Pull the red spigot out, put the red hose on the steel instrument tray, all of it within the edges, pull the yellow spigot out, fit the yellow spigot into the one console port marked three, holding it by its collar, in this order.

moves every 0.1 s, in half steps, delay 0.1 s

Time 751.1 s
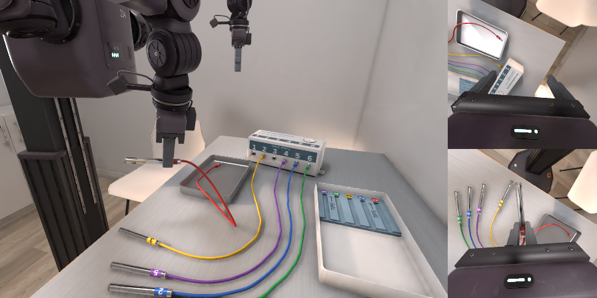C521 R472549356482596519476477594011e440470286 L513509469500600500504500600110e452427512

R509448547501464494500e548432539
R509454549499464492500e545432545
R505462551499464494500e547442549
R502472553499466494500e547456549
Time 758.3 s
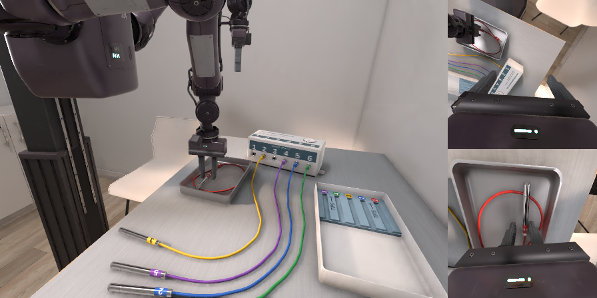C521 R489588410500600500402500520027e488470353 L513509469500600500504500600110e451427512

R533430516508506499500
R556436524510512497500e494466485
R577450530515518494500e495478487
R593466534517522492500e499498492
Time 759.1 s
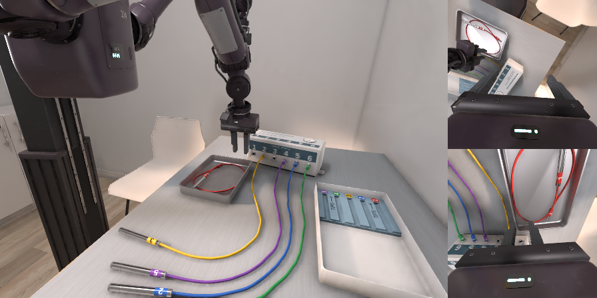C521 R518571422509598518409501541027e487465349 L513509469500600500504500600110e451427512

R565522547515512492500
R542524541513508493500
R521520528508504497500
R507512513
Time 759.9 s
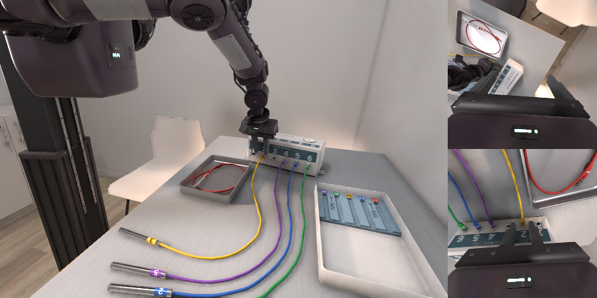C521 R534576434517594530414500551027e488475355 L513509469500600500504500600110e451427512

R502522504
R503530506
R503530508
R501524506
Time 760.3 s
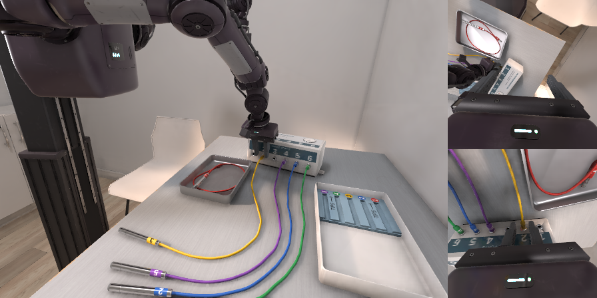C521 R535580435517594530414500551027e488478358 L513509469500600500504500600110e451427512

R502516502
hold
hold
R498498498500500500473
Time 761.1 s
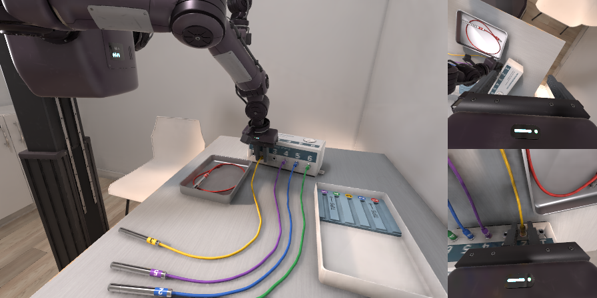C521 R536585436517594529414500551013e488481360 L513509469500600500504500600110e451427512

hold
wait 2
R493498491e500496498
R488498483e501490490
R483496474e502492482
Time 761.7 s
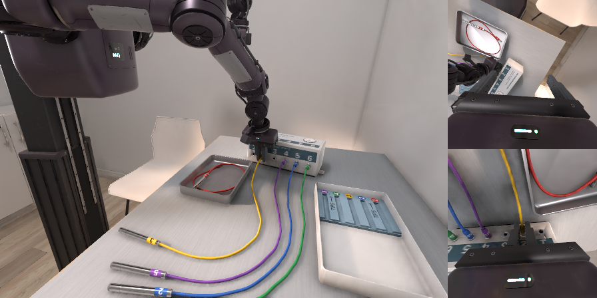C521 R536585436518594530414500551010e488481360 L513509469500600500504500600110e451427512

R479496468
R485498470
R496498477498500500500
R512498481
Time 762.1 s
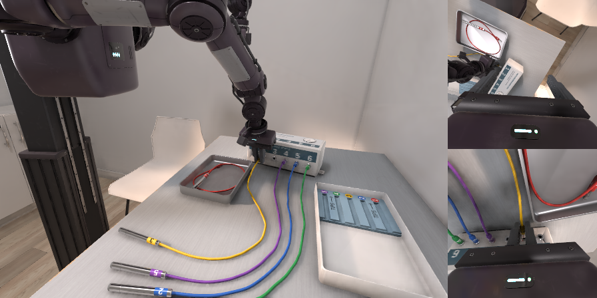C521 R533584431517594530414500551010e488479354 L513509469500600500504500600110e451427512

R524498480498500502500
R530500481498500502500
R530498485
R523496492
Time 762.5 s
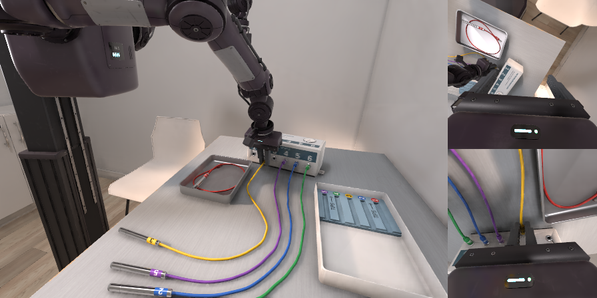C521 R538585427517595528414500551010e488479355 L513509469500600500504500600110e452427512

R514498501
hold
R500498500
R498498500500500500500
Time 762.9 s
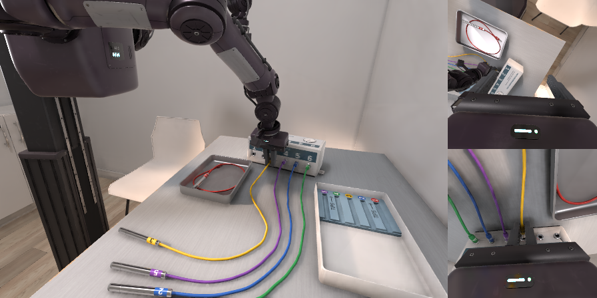C521 R542585427517595528414500551010e488480357 L513509469500600500504500600110e451427513

hold
R496498498
hold
R498498500
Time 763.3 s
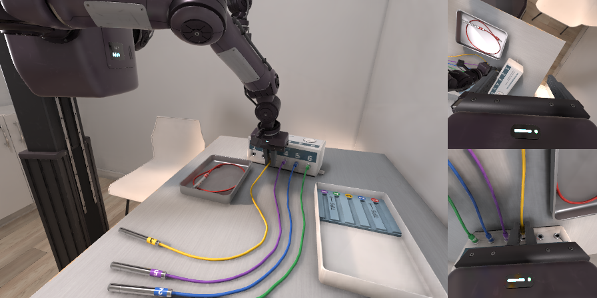C521 R542585427516595527414500551010e488480357 L513509469500600500504500600110e451427513

R500498504
R501498506
R503498506
R503498506
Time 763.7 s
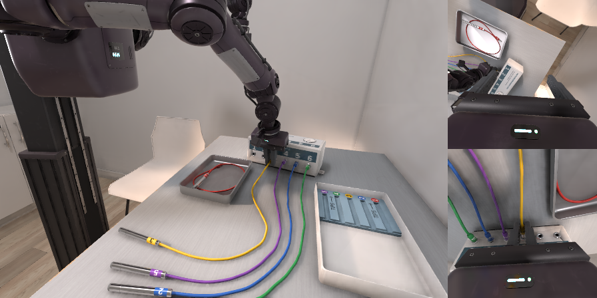C521 R542585428516595528414500551010e488480358 L513509469500600500504500600110e451427513

R503498508
R503498508
hold
hold
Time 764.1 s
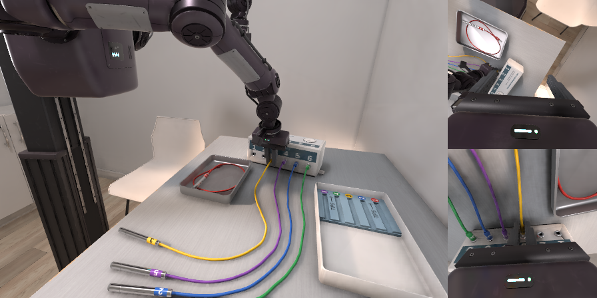C521 R543584429516595527414500551010e488481360 L513509469500600500504500600110e452427512

hold
R500498502
R501498506
R507498513
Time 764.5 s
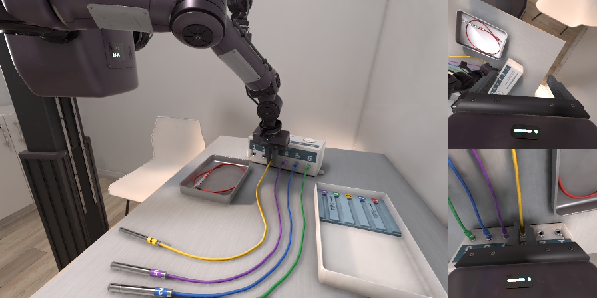C521 R543585430516595527414500551010e488481361 L513509469500600500504500600110e452427512

R510498519
R512498523
R513498526
R514498524
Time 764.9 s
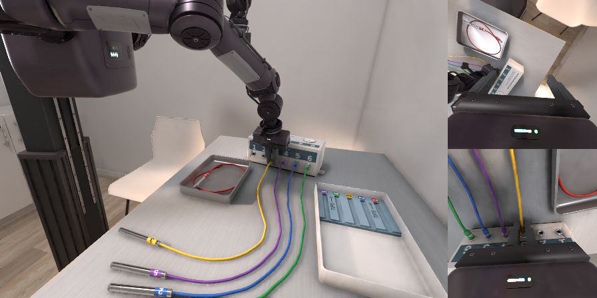C521 R544584430516595526414500551010e488482363 L512509468500600500504500600110e452427512

R508498517
R503498506
R496498496
R494498495
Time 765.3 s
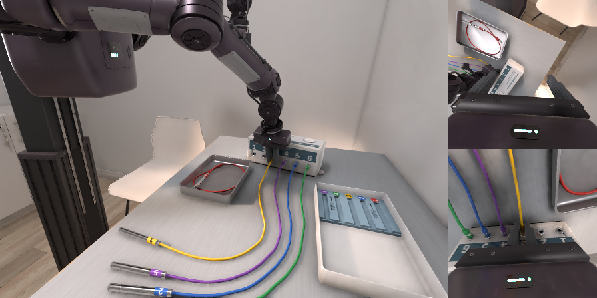C521 R544585431516595526414500551010e488482364 L513509469500600500504500600110e452427512

hold
hold
hold
hold
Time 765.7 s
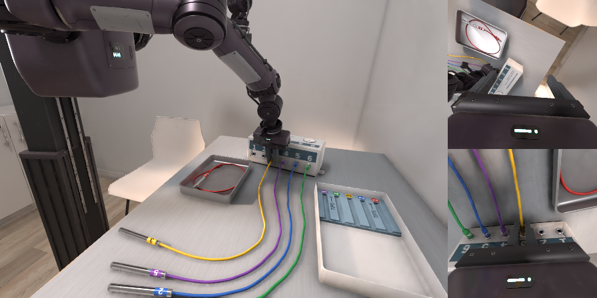C521 R544585431517595527414500551010e488482362 L513509470500600500504500600110e451427513

R496496498500500500517
hold
hold
hold
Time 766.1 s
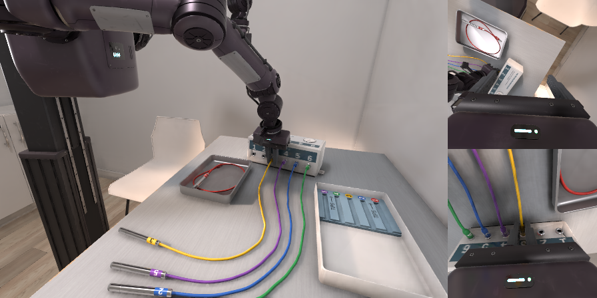C521 R544585431516595527414500551017e488482362 L513509469500600500504500600110e451427513

R498496498
R495482493e502486498
R491460487e504468484
R484436476e502452464
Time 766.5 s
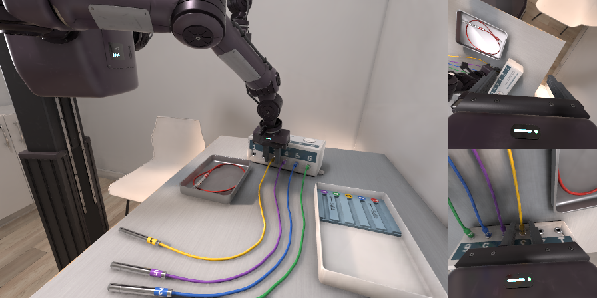C521 R544583430517595527414500551027e488480361 L513509469500600500504500600110e451427512

R479420468500500500540e497442449
R474414459500500500540e494444447
R473416455500500502540e488446442
R474432457500500502540e487456452
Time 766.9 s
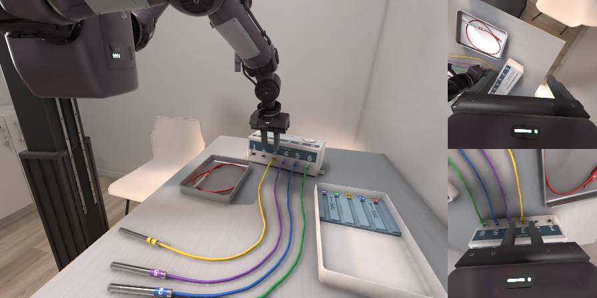C521 R540567424517595527414501551027e488468350 L513509469500600500504500600110e451427512

R477452467500500500540
R486476480500500500528
hold
R498498498
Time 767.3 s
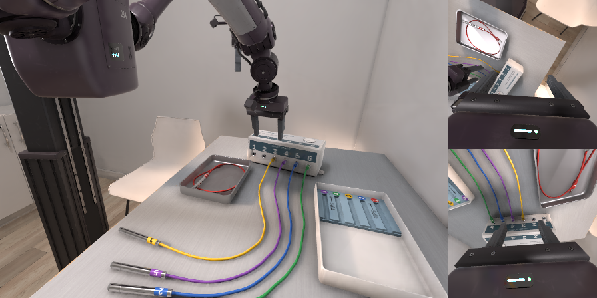C521 R536556417517595527414500551067e485460341 L513509469500600500504500600110e451427512

hold
hold
hold
hold
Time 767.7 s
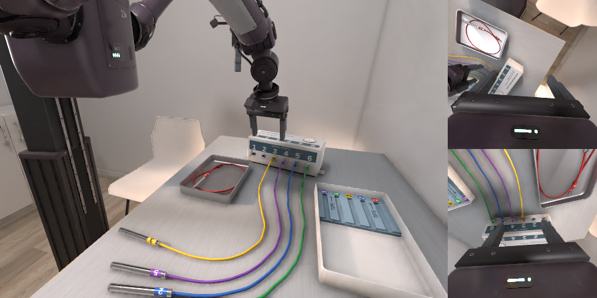C521 R536556417517595527414500551080e485460341 L513509469500600500504500600110e451427512

hold
hold
hold
hold
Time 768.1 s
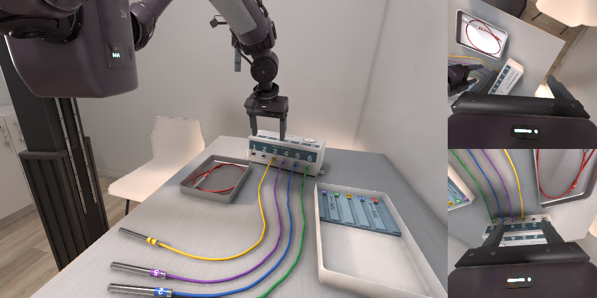C521 R536556417517595527414500551080e485460341 L513509469500600500504500600110e451427512

hold
hold
hold
hold
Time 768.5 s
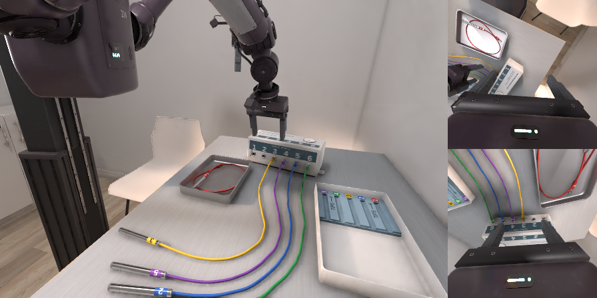C521 R536556417517595527414500551080e485460341 L513509469500600500504500600110e451427513

done
